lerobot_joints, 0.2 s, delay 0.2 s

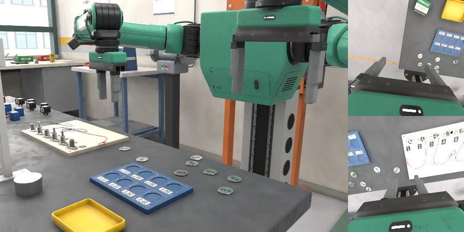R joints 97 39 -89 107 96 -94 68, 551 -154 146, 0 0 -100, 0 -100 0, 46. L joints 84 51 -60 94 88 -115 42, 602 344 224, 0 0 -100, 0 -100 0, 110. Torso joints 584. Camera 1060 563 298, -71 -66 -23, -68 73 1
{"right_j1.pos": 96.8, "right_j2.pos": 39.3, "right_j3.pos": -89.2, "right_j4.pos": 107.0, "right_j5.pos": 96.5, "right_j6.pos": -93.5, "right_j7.pos": 67.9, "right_grip.pos": 42, "left_j1.pos": 84.0, "left_j2.pos": 51.1, "left_j3.pos": -60.0, "left_j4.pos": 94.3, "left_j5.pos": 87.8, "left_j6.pos": -115.4, "left_j7.pos": 41.7, "left_grip.pos": 100, "t1.pos": 584.1}

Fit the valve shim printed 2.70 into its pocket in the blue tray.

{"right_j1.pos": 89.2, "right_j2.pos": 34.6, "right_j3.pos": -92.5, "right_j4.pos": 107.7, "right_j5.pos": 88.4, "right_j6.pos": -87.3, "right_j7.pos": 73.1, "right_grip.pos": 42, "left_j1.pos": 84.0, "left_j2.pos": 51.1, "left_j3.pos": -60.0, "left_j4.pos": 94.2, "left_j5.pos": 87.7, "left_j6.pos": -115.4, "left_j7.pos": 41.7, "left_grip.pos": 100, "t1.pos": 584.1}
